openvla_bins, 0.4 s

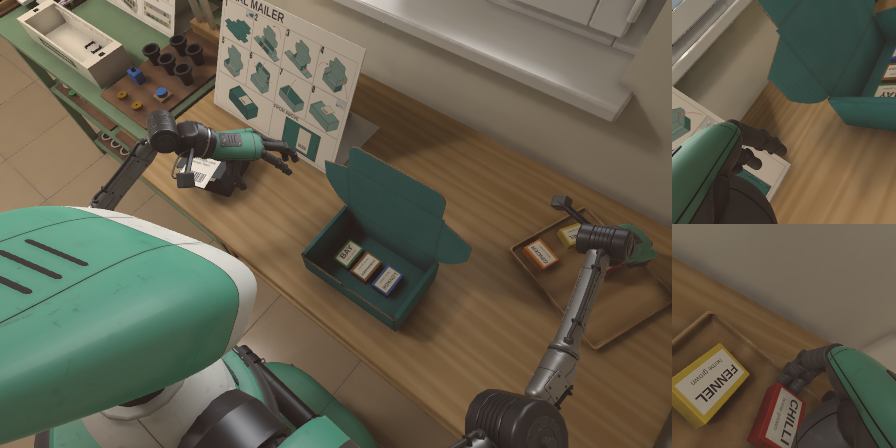R 531 69 890, 17 53 83, 86 -49 14, 68, tips 15 5 124, 24 88 125, 7 88 125, -10 41 66, -22 40 59. L -149 -98 939, 26 45 86, -93 34 11, 96, tips 16 3 124, 21 -98 126, 0 -119 121, -12 -99 122, -28 -98 106. Base. Camera 870, -9 -50 -86

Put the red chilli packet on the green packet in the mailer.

128 128 128 128 129 127 157 128 133 128 129 124 129 128 125 128 128 128 128 128 128 128 128 128 128 128 128 128 255 128 128 128 128 128 128 128 128 128 128 128 128 128 128 128 128 128 128
